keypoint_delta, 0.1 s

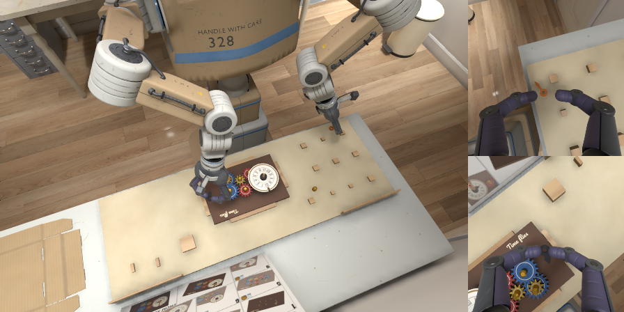R -87 750 233, -14 93 -34, -93 -1 37, 10, tips 0 -15 131, 0 11 131. L 336 766 506, 49 87 6, 11 0 -99, 26, tips 0 22 130, 0 -21 130. Base. Camera 1651, -2 90 44, 100 2 0

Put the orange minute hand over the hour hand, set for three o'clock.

R512495515517499502532500484t500510494i500487492 L500516493506499519488499524t500500500i500500500 B500500500
